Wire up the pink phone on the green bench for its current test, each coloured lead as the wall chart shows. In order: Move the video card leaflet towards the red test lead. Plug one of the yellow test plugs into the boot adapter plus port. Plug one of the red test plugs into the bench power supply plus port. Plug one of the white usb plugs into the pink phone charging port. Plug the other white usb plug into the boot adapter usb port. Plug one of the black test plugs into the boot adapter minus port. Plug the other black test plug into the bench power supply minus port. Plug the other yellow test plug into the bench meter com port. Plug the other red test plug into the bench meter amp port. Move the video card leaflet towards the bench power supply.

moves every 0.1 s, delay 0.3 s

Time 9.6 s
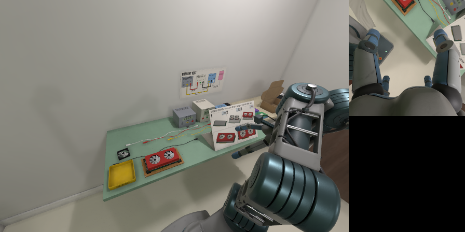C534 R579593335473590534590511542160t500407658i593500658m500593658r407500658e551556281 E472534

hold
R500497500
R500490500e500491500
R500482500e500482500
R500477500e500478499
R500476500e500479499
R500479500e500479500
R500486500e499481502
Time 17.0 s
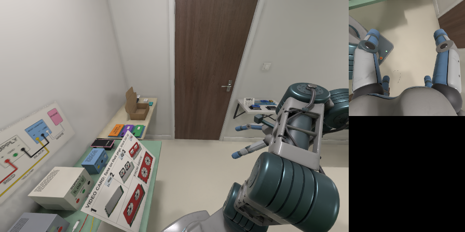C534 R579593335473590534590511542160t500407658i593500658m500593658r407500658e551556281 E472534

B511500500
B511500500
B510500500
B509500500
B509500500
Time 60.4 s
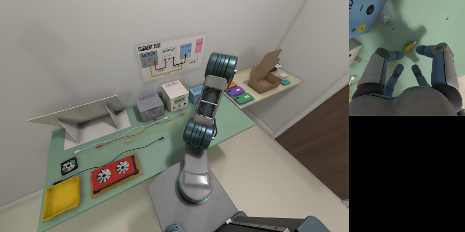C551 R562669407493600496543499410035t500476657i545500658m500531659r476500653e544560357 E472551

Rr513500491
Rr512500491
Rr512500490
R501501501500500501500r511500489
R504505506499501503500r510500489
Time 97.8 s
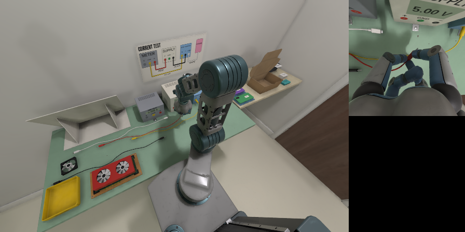C551 R516662388502597524598503480001t500489658i530500656m500508656r523500598e534548325 E472551

R499500499506482499500e515501496
R498501500506482500500
R498502500505482501500e514502497
R497502501505482501500
R498502502505483502500
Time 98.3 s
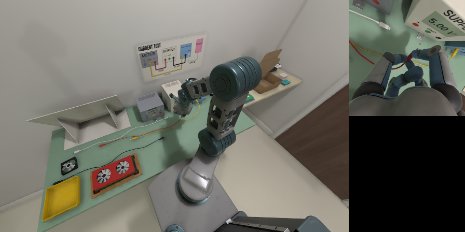C551 R515662388495594533599500513001t500489658i530500656m500508656r523500598e542548323 E472551

R496506507504485502500e507505506
R494512511503488502500e502509514
R494515513502493501500e495510519
R493515514
R496510509
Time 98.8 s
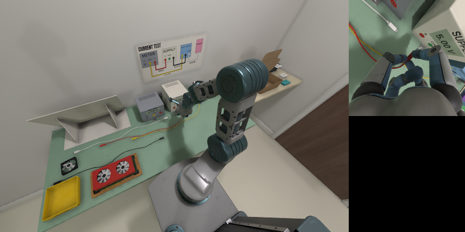C551 R513664390482591538590500543001t500489658i530500656m500508656r523500598e547550323 E472551

R499503503
hold
hold
R496499505501499500500
R492498510
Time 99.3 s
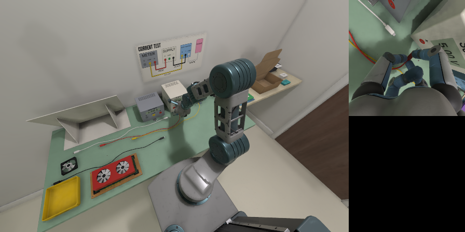C551 R511669395480590538589500546001t500489658i530500656m500508656r523500598e544553331 E472551

R492499510501499501500
R495501508
R499503505
R500504504
R500505503
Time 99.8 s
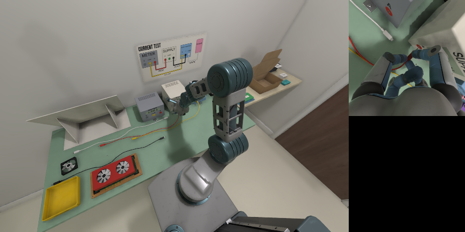C551 R508669398479590539588500547001t500489658i530500656m500508656r523500598e543554332 E472551

R501505503
R500503503
R499501503
R498501503
R498500504t500502499m500497498
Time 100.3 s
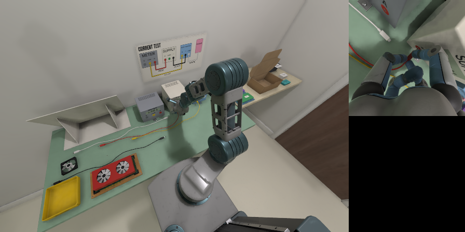C551 R508671400479589539588500548001t500489658i530500656m500508656r523500598e542555336 E472551

Rt500504499m500494497
Rt500506498i502500501m500491495
Rt500509496i504500501m500488493
Rt500511495i505500502m500486492
R498500504t500513493i505500501
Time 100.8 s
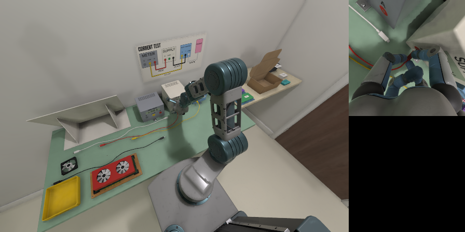C551 R508671401478589540588500548002t500488659i528500655m500509656r523500598e541556337 E472551

R498500505
R497501507500500500500
R497501507503500501500t500502499i500500499m500496498
R497501506506500503500t500503498m500493497
R497501505510501505500t500505497i501500499m500490495
R498500503512501506500t500508495i503500499m500487493
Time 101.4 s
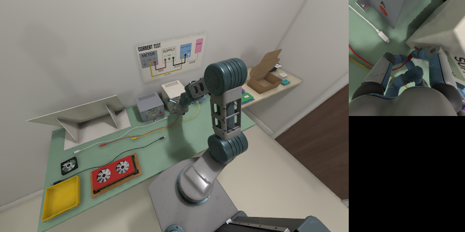C551 R508671402478589540588500548001t500489658i530500656m500509656r523500598e541556337 E472551

R499500502511500505500t500510494i502500500m500486492
R499500503509500504500t500513493i500500501m500486491
R498500505505500503500
R496499507
R495498510
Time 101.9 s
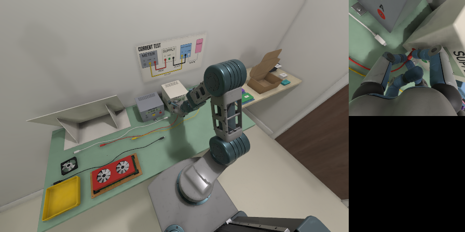C551 R507672403472579555588499547001t500488658i531500655m500508656r523500598e541557337 E472551

R494498511t500504499m500496498
Rt500506499m500494498
Rt500508498m500491497
Rt500510497m500490496
R496499508502500500500t500512495m500488494
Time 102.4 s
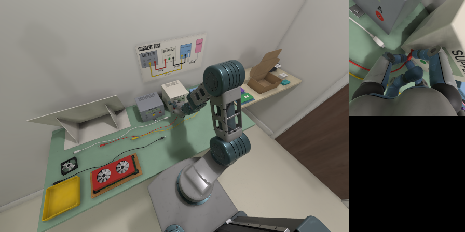C551 R507672404470576557588499547001t500488658i530500656m500508656r523500598e541558338 E472551

Rt500513493m500485491
hold
R497499508
R498499505
R499499502
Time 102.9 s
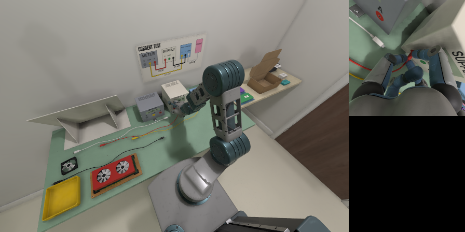C551 R506672404470576557588499547000t500489659i530500656m500509657r523500598e540558338 E472551

R501499499
R502499497e503501495
Re503502495
hold
R502500498
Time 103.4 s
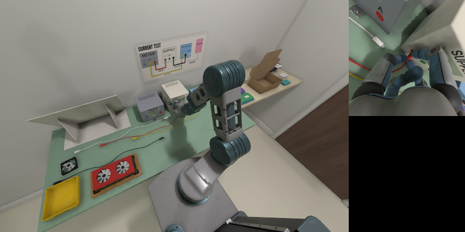C551 R507672403470575558588499547001t500489659i530500656m500509657r523500598e541558337 E472551

hold
Rt500490499i502500501m500507500
hold
Rt500491498i502500501
Rt500490500m500507500
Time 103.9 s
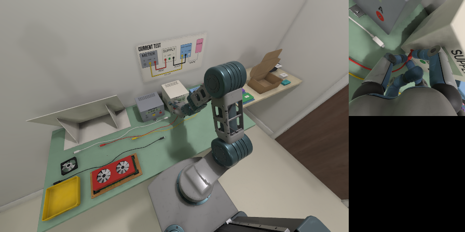C551 R507672403470575559588499547001t500489659i530500656m500509657r523500598e542558336 E472551

Rt500496500m500508500
R499500500t500499501
Rt500502500
Rm500501501
Rt500501500
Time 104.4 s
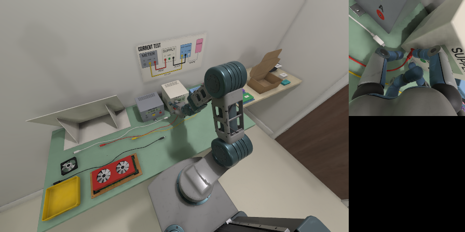C551 R507672403470575558588499547025t500476657i532500657m500520657r523500598e542558336 E472551

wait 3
R502492496
R504484491e513492477
R507477484e520491466
R510474478e521488460
R507478471500500501500e519491458
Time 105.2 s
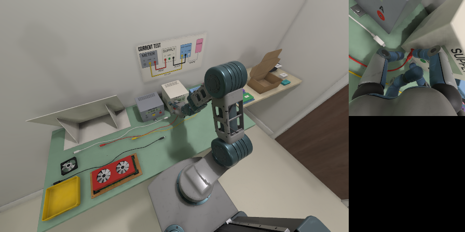C551 R508671402470575558588498547026t500478658i532500657m500522658r523500598e542557334 E472551

R500484465500501502500e513492461
R483492465502502502500e497495474
R467501473503502502500e482500489
R461509488503501502500
R465513501502501501500
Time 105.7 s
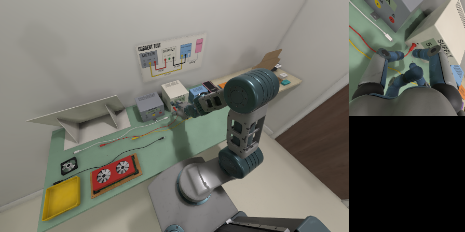C551 R510659389469575559589499546026t500478658i532500657m500522658r523500598e551552314 E472551

R473515511501501501500
R479516517
R483516520
R485517520501501500500
R486515518
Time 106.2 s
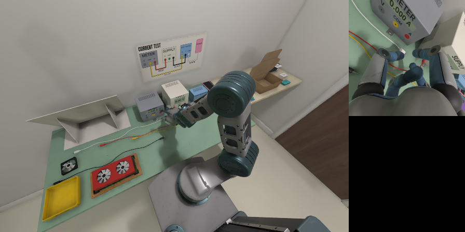C551 R494663384469571563590500544025t500478658i532500657m500522658r523500598e538555316 E472551

R488512515
R493506509
hold
R499500501i508500503
Ri510500504
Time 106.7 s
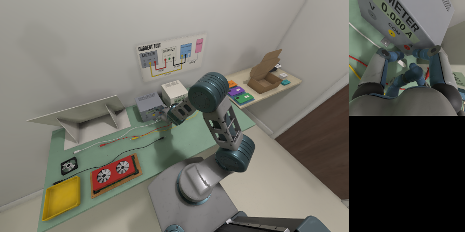C551 R486672394470571564590500543025t500478658i531500657m500522658r523500598e528563327 E472551

Ri493500501
Ri493500501
Ri493500501
Ri493500501
Ri493500500
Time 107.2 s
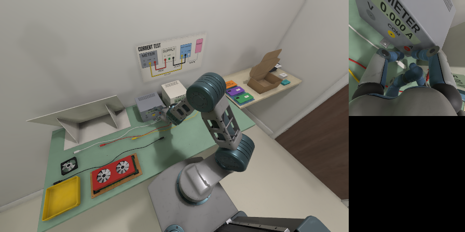C551 R485672394470570564590500543025t500478658i528500657m500522658r523500598e527563327 E472551

Ri492500499
Ri490500498
Ri490500497
Ri490500496
hold
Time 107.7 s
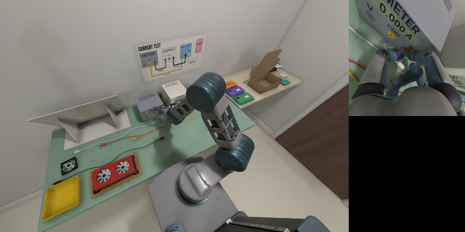C551 R485672395470571564590500543025t500478658i516500657m500522658r523500598e527563327 E472551

hold
R499506502
R498513504
R497516505
R498514504
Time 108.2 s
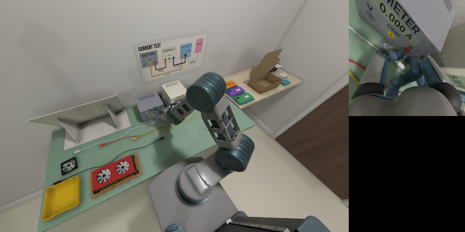C551 R485672395470571564590500543025t500478658i504500653m500522658r523500598e527563327 E472551

R499510502
R500507500500499500500
R501506499
R501505498
R503502495498500499500
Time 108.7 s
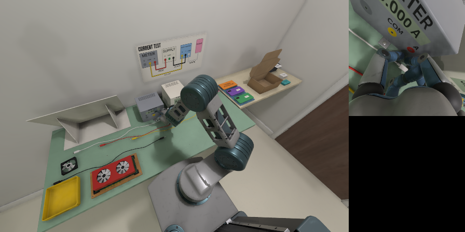C551 R484679397470571564590500543025t500478658i504500653m500522658r523500598e523568331 E472551

R505501490494500497500
R507501485490500496500m500500499
R509500482488500494500
R509500481488500494500
R508500482489500495500
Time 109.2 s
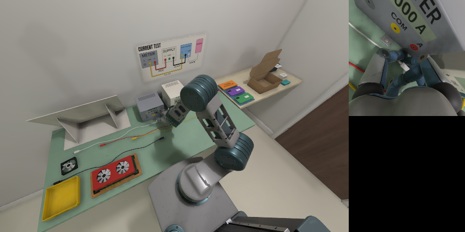C551 R485680395470573561590500544025t500478658i504500653m500522658r523500598e523568332 E472551

R507501487492500496500m500500501
R505500491495500497500t500499500
R502498496
R500494500
R498486503
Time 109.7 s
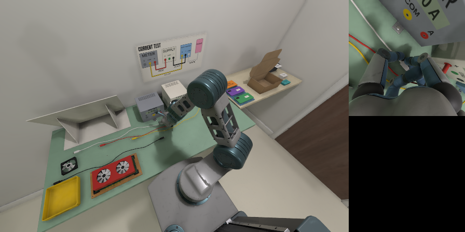C551 R489680386477585547590500544025t500478657i504500653m500522657r523500598e528562329 E472551

R498479504
R499475502
R499476501
R500485500
hold
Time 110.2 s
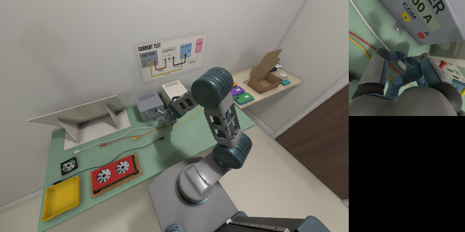C551 R489675386478586545590500544025t500477657i504500653m500522658r523500598e531559327 E472551

R500500500
hold
hold
hold
Re497495505
Re494491509
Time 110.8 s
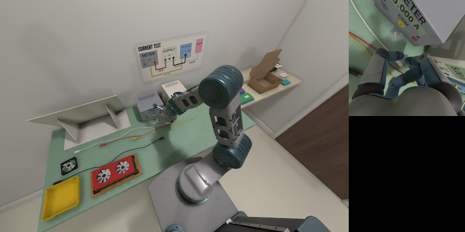C551 R489668386478586545590500544025t500477657i504500653m500522658r523500598e535556324 E472551

hold
Re494495507
R501499500
R499500500500501500500t500494500i520500504m500506500r483500536
R501499496499505499500t500484500i534500505m500516500r447500558
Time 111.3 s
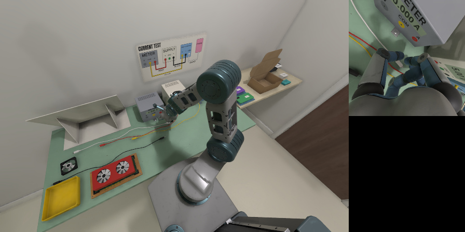C551 R489668386478586545590500544025t500477657i504500653m500522658r523500598e534553326 E472551

R503497492497509499500i531500504r443500550
R503495490496512499500
R504494488496515499500r476500508e496493496
R504495487495517499500
R502496489494518499500i501500499
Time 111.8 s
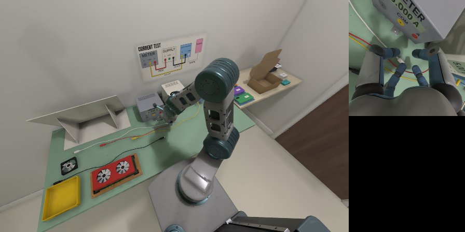C551 R490667384483588545594501535054t500463657i534500658m500536658r478500653e532552326 E472551

R503496491494518499500
R502497493495518500500
R500499496495518501500
R499499498494518502500
R499499499494517502500
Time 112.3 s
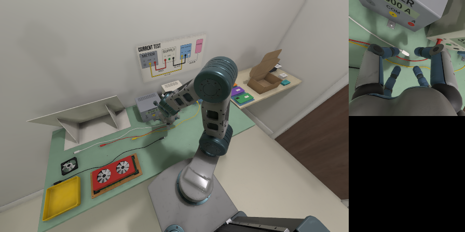C551 R492665378497592539600501504057t500461657i538500657m500538658r462500657e530550324 E472551

R498500500495517502500
R498500500495518502500
R498500500495518502500
R499500500495517502500
R499500500495516502500
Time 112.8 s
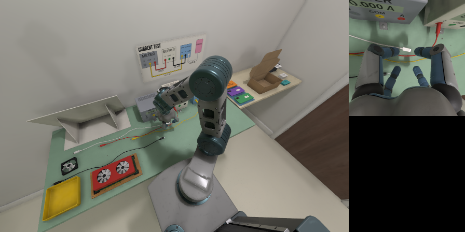C551 R492665376505595529596504471057t500461657i538500657m500538658r462500657e528551327 E472551

R499500500496512502500
R499500500498508501500
R500500500498505501500
R500500500498505501500
R501499503499505501500e495497501
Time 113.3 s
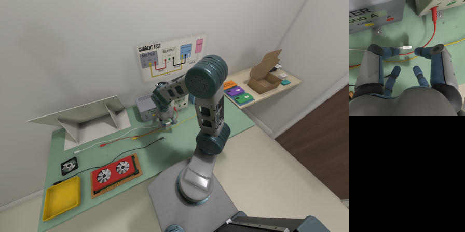C551 R491665376509598520584504445057t500461657i538500657m500538658r462500657e525551330 E472551

R500499503499505501500e486493499
R497501499498507501500e482494496
R498501497496513501500e479496496
R500501499495517502500e476498496
R499502501496518502500e473499496
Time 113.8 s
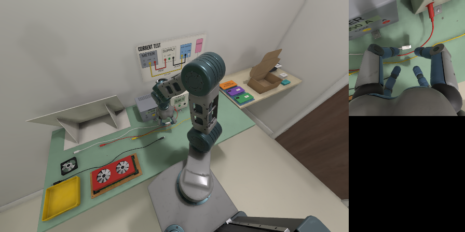C551 R491664376508598516578504437057t500461657i538500657m500538658r462500657e523550330 E472551

R498504501496518503500
R499505501496518503500
R500506503497518504500
R498507503498517504500
R499507503499515503500
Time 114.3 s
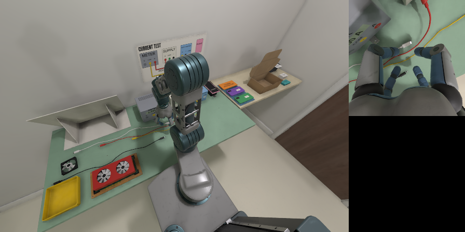C551 R490666376506600505555501416057t500461657i538500657m500538658r462500657e511548329 E472551

R500506502499512503500
R501504501499508502500
hold
R501500501500501500500
hold
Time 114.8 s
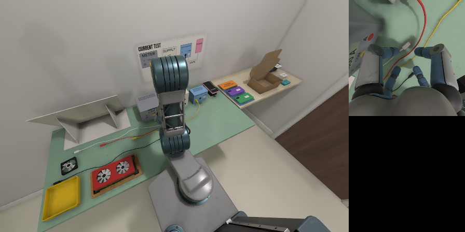C551 R489669377500600500531500405057t500461657i538500657m500538658r462500657e499550330 E472551

R500500500
hold
Rt500513501m500493502r506500502
Rr511500499
Rt500513499m500492500r516500495
Rt500507499m500489498r515500494
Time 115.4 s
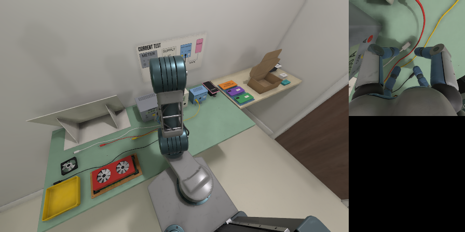C551 R489669377500600500529500404057t500462658i538500657m500538658r462500658e498550330 E472551

Rr515500493
Rr514500493
Rr514500492
Rr513500491
Rm500499500r513500491
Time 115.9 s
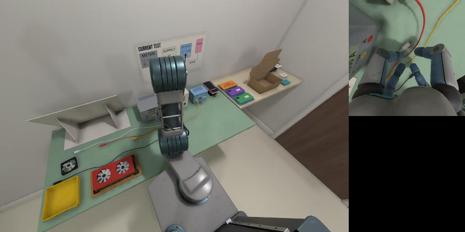C551 R489669377500600500529500404027t500478657i538500657m500524658r483500652e498550330 E472551

Rr512500490
Rr512500490
Rr511500489
Rr510500489
R498503503500501500500r510500488
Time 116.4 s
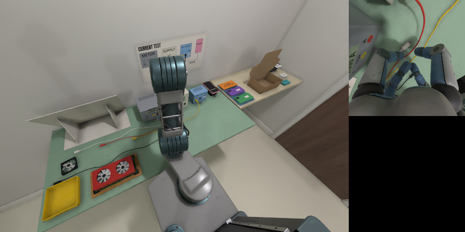C551 R489669377500600500529500404025t500478657i538500657m500522657r503500638e498550330 E472551

R494510508500502500500r509500488
R492516511500503500500r508500487e482510516
R493518510500503500500r507500487e484512516
R496516506r505500489e490510513
R499512504501501500500r503500491
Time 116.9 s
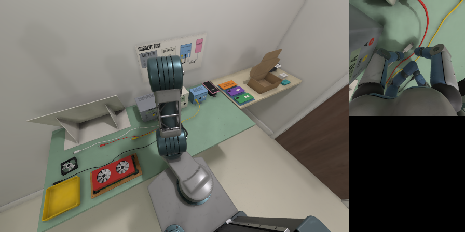C551 R487672379500600500527500404025t500478657i538500657m500522657r518500621e496551333 E472551

R500508502r501500492
R501505500r500500493
R502503500r500500494
R502502500r499500494
R502502500i501500501
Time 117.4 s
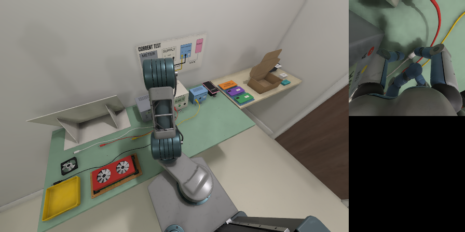C551 R486679382500600500524500403025t500478657i538500657m500522657r524500605e491555339 E472551

hold
Rr500500499
hold
hold
Rt500510501m500493500
